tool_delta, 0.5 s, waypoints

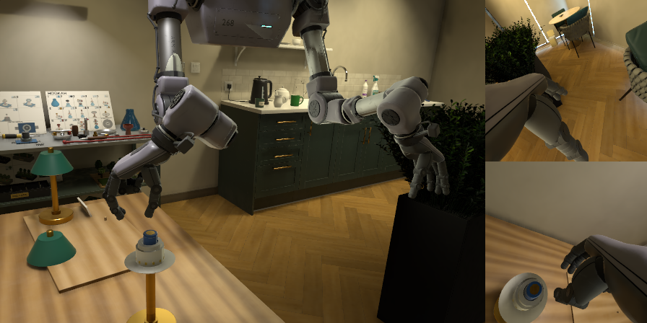R -189 294 655, 0 100 0, -99 0 -16, 36, tips 15 22 124, 23 73 125, 5 72 125, -11 40 66, -27 38 60. L 463 287 843, 5 98 -18, -86 -5 -51, 96, tips 15 12 123, 26 -105 124, 5 -106 125, -16 -106 122, -40 -102 103. Base. Camera 1303, 1 27 96, 100 -5 0

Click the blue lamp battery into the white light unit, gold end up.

R534469517500500500500t500500500i500500500m500500500r500500499l500501499 L500500500500500500500 B500500500
